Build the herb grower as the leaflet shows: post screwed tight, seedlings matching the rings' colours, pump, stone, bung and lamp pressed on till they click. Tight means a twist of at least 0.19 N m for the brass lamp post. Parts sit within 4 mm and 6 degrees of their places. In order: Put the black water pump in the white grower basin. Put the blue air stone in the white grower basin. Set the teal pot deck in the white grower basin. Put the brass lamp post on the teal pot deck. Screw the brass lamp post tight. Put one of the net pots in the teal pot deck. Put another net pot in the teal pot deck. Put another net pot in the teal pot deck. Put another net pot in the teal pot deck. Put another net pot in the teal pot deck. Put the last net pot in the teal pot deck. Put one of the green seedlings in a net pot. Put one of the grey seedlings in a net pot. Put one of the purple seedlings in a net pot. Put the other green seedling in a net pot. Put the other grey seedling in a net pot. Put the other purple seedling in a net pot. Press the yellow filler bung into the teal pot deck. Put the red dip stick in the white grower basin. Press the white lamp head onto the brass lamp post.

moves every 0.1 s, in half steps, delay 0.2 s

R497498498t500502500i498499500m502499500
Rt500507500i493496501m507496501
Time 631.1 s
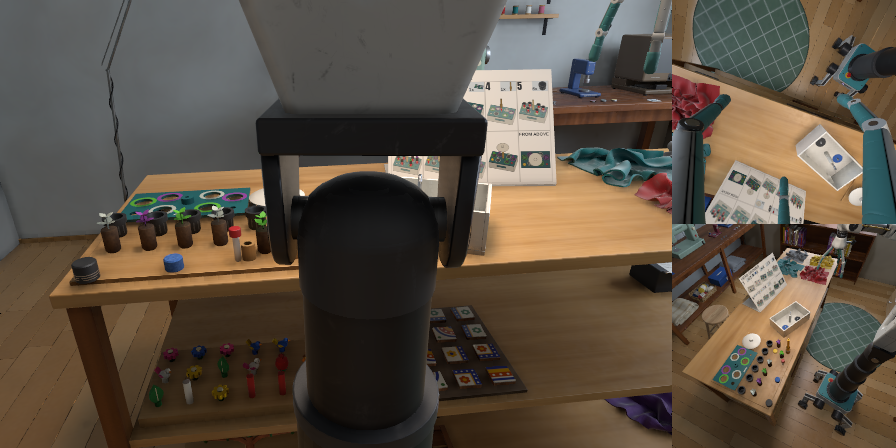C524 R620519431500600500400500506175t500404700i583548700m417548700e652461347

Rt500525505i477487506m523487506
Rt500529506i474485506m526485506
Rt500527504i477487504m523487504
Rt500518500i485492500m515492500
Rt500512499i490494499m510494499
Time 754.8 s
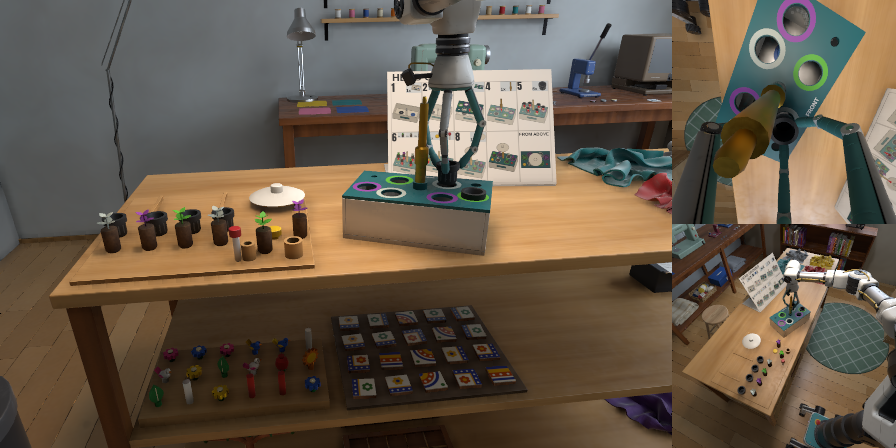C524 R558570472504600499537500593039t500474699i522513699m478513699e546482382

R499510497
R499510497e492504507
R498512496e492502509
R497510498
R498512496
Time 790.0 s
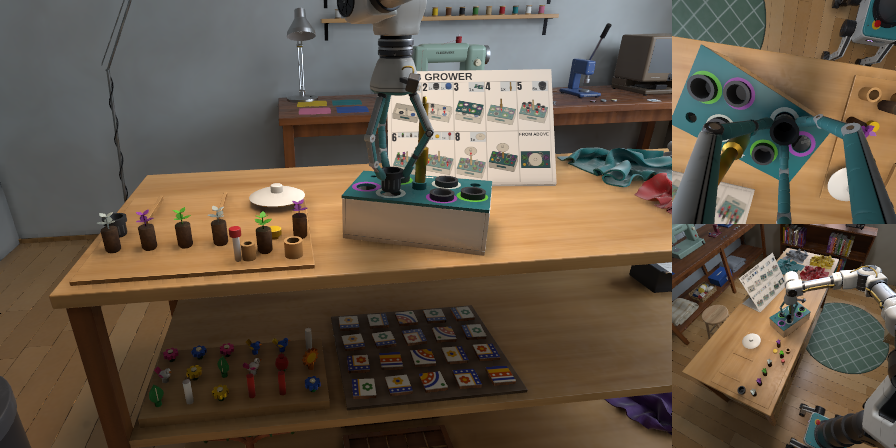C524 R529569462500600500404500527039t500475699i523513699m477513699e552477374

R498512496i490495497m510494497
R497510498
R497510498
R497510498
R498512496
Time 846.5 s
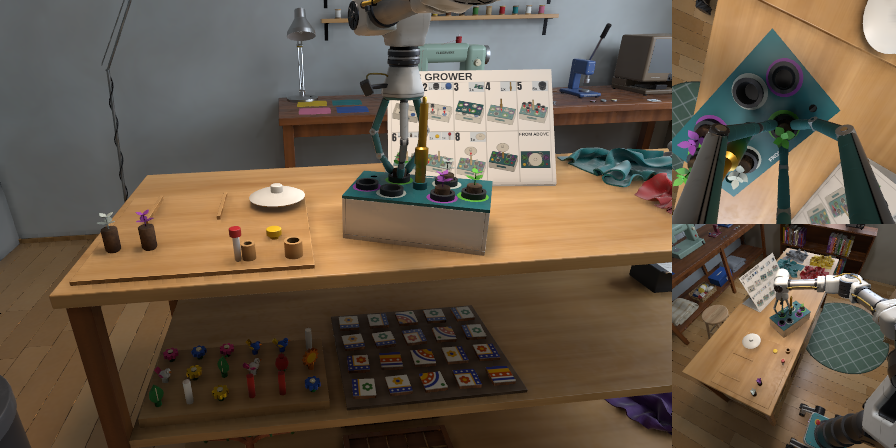C524 R535575480500600500503500600023t500482699i515509698m484509699e539485389

Rt500499500i500500501m500500501
Ri501500500m499500500
Rt500498501i501501500m498501500
Rt500497500i502501499m498501499
Rt500496500i502501500m497501500
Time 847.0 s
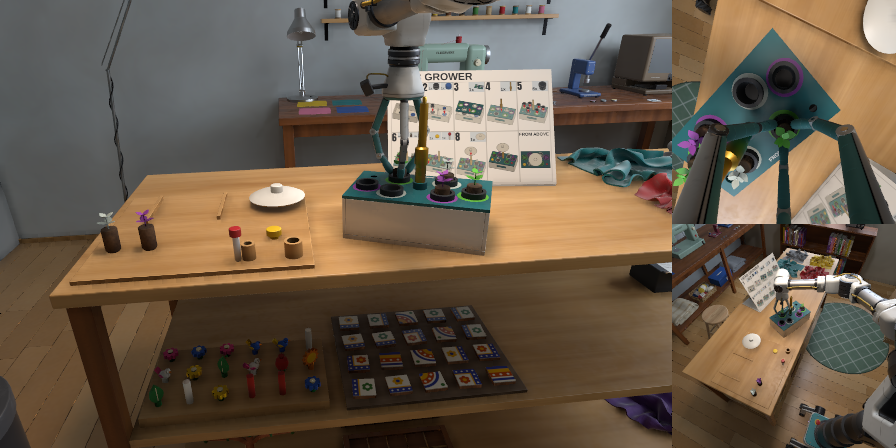C524 R535575480500600500503500600025t500481699i517509699m483509699e539485389

Rt500488500i507504500m493504500
Rt500488500i507504501m494504501
Rt500493500i506504501
Rt500500501m498502501
R498486496t500502500m499501500
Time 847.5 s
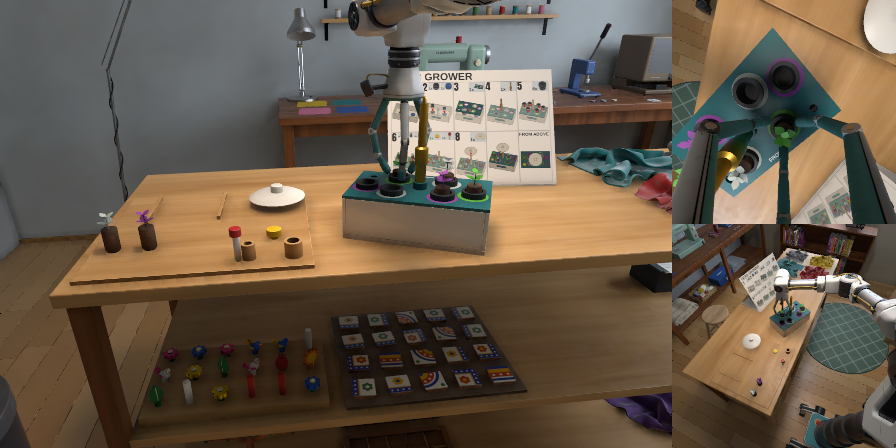C524 R535575480500600500503500600045t500469699i524514699m476513699e539485389

R498466496e503484506
R497436498500498500500
R495406497500494500500
R476398493500492500500
R452410486500492500500
R420440479500492500500
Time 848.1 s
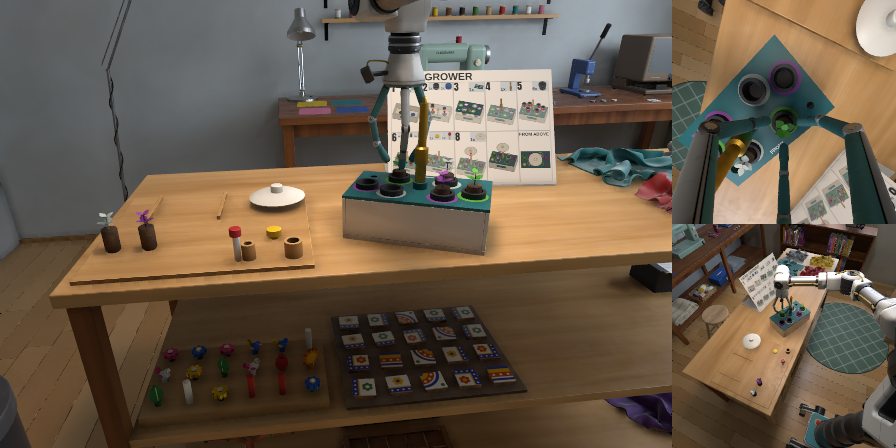C524 R535567480500600500502500600046t500470699i525515699m475514699e541481388

R390470471500492500500
R372492466500492500500e496506502
R362504462499492502500e491510508
R361512461499490502500e484512516
R360516463499490502500
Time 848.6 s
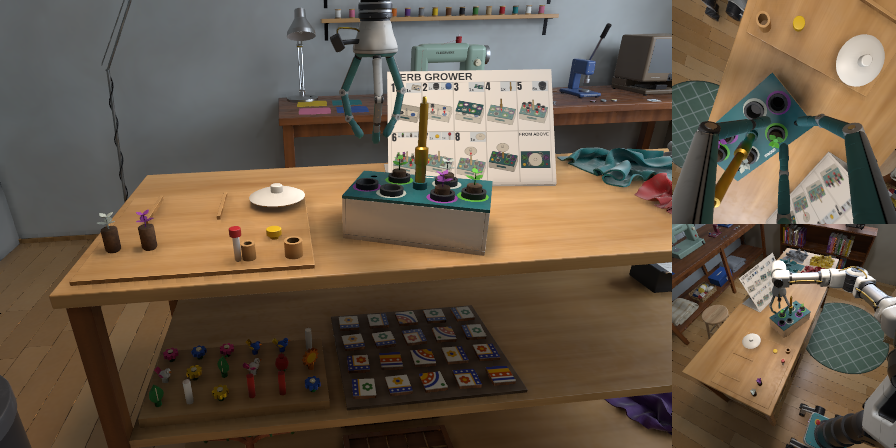C524 R519555476500600501496499600046t500470699i525515699m475514699e543478386

R360520463500490500500
R361522464500492500500
R361522464500492500500
R363522465499492502500
R363524465499490502500e451526537
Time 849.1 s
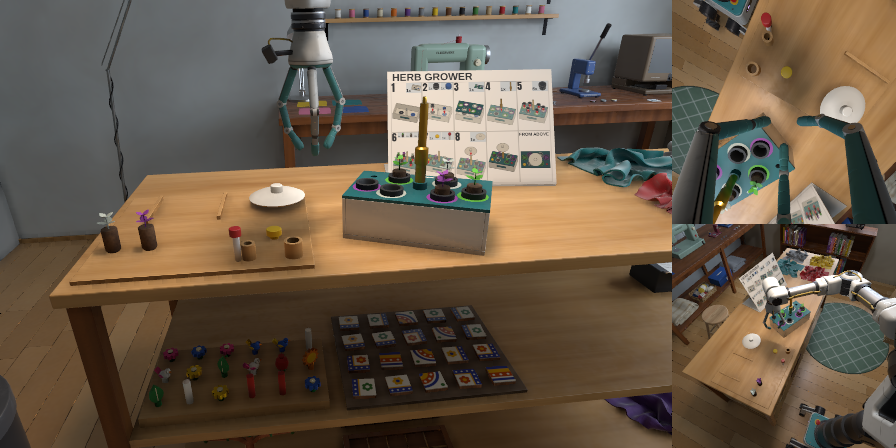C524 R489559469500600501489499599046t500470699i525515699m475514699e538482391

R363524465499490502500
R363522465500490500500
R362522462500492500500
R362524462500492500500
R362524462500492500500
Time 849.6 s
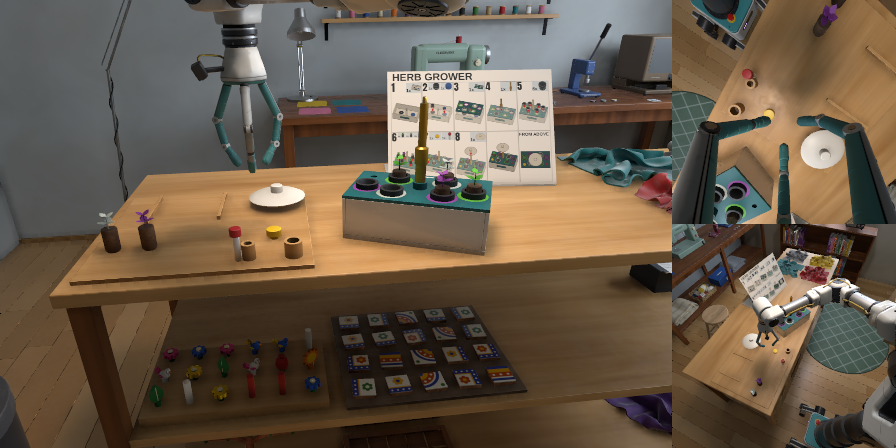C524 R461564462500600500482500598046t500470699i525515699m475514699e527488399

R363522465500490500500e419528536
R363522465500490500500e416524534
R363522465502492501500e410524531
R363524465502492501500e406526527
R367524463502492501500
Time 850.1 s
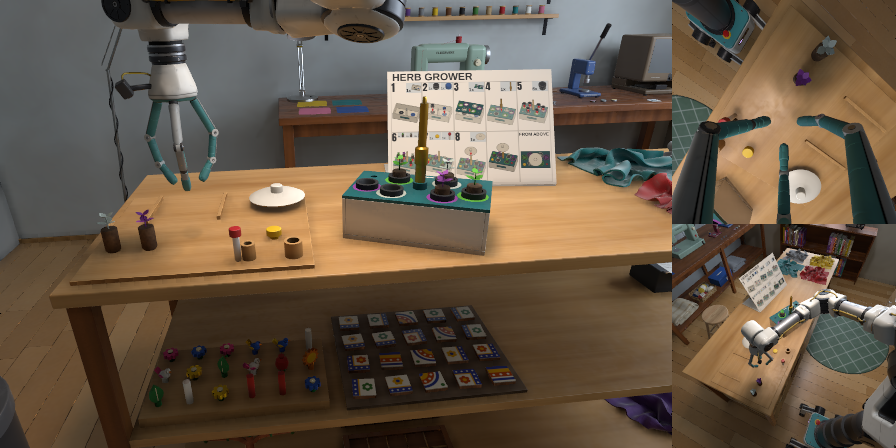C524 R432570455501600500476500597046t500470699i525515699m475514699e509495407

R372522466500492500500
R391518469500492500500
R416512477
R449508484
R474502492
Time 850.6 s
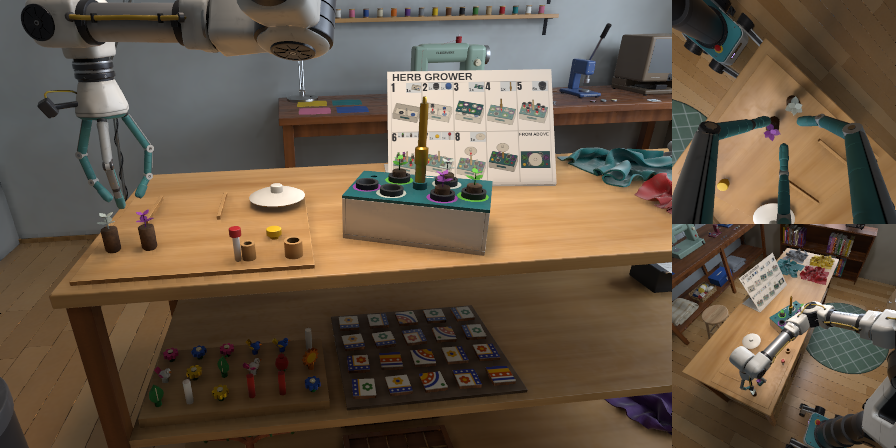C524 R404575448501600500470500595046t500470699i525515699m475514699e488501412

hold
hold
hold
R499514497
R498532496
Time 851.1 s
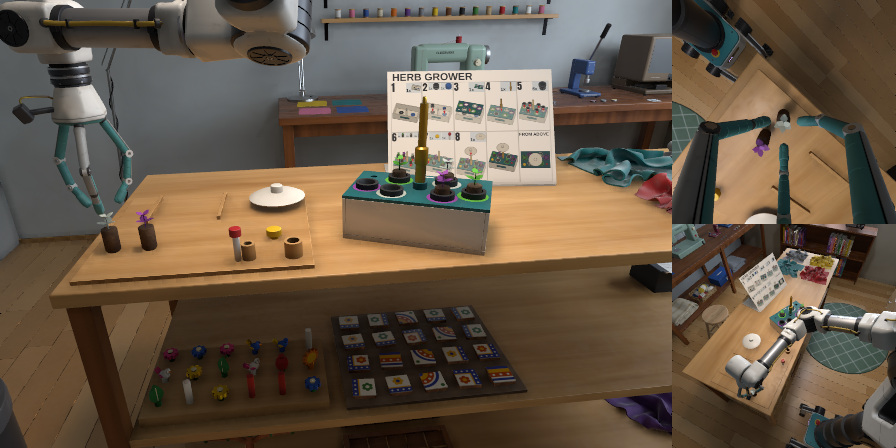C524 R398576446500600500469500595046t500470699i525515699m475514699e483502413

R498548496
R496554495
R495550497
R498544496e497514494
R498528496
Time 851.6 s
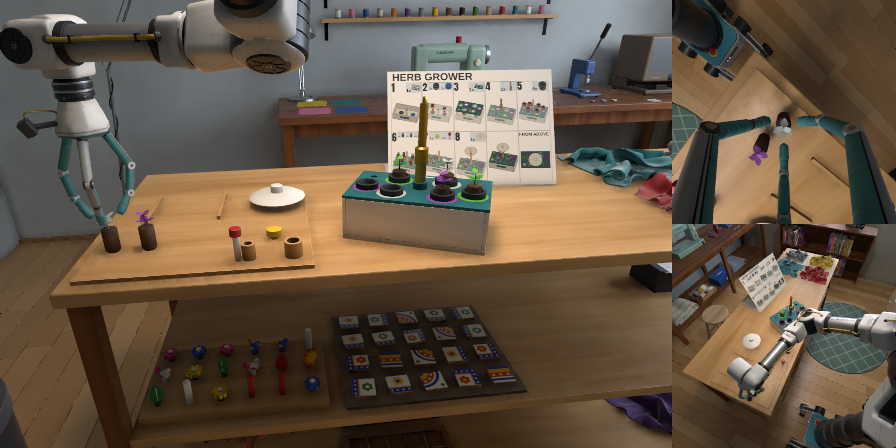C524 R398583446500600500469500595046t500470699i525515699m475514699e482505411

hold
hold
hold
R500500500t500502500i498498500m502499500
R502502501t500508500i493496500m507496500
Rt500511500i490494500m510494500
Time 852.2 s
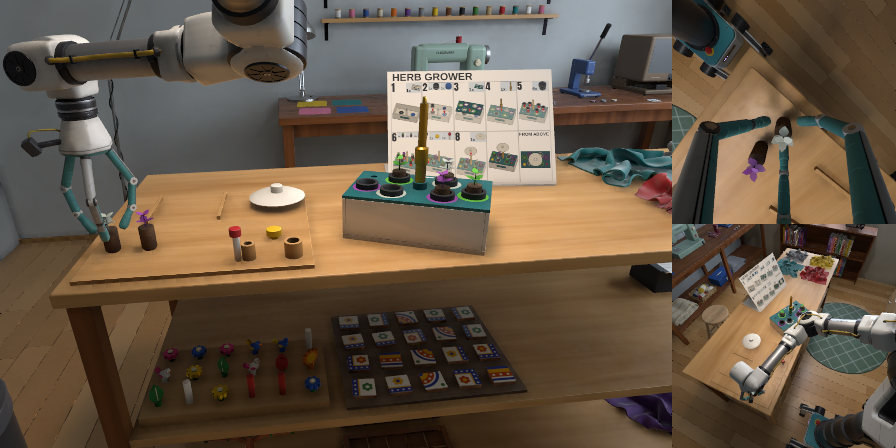C524 R397589446500600500469500595046t500470699i525515699m475514699e481507410

Rt500501500i498499500m502499500
Rt500505499i493496498m507496498
Rt500504500i498499500m503499500
Rt500504499i495497499m505497499
Rt500504499i494496498m506496498
